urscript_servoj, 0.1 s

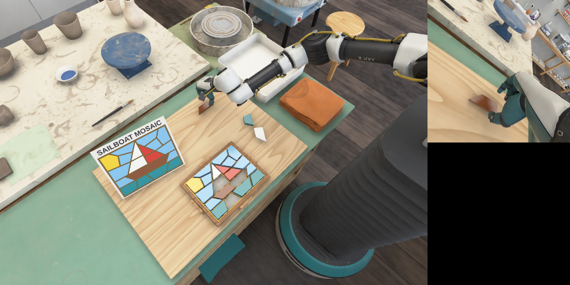R joints -17 65 72 28 -61 93, 267 -754 64, 0 -3 -100, 0 -100 3, 30, tips 15 15 124, 15 78 126, 7 44 74, -10 40 66, -21 39 60. Torso joints 460. Base. Camera 701 -212 924, -32 -37 -87, -74 68 -1
servoj([-0.2987, 1.1394, 1.2620, 0.4948, -1.0648, 1.6146])
rq_move(175)
set_thumb([0.015, 0.015, 0.124])
set_index([0.015, 0.078, 0.126])
set_middle([0.007, 0.044, 0.074])
set_ring([-0.010, 0.040, 0.066])
set_little([-0.021, 0.039, 0.060])
set_torso([0.460])
set_base([0.000, 0.000, 0.0000])

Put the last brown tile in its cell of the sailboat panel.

servoj([-0.1637, 1.0327, 1.1679, 0.3981, -1.0692, 1.5221])
rq_move(197)
set_thumb([0.015, 0.020, 0.124])
set_index([0.015, 0.071, 0.126])
set_little([-0.021, 0.039, 0.059])
set_base([0.000, 0.000, -0.0002])
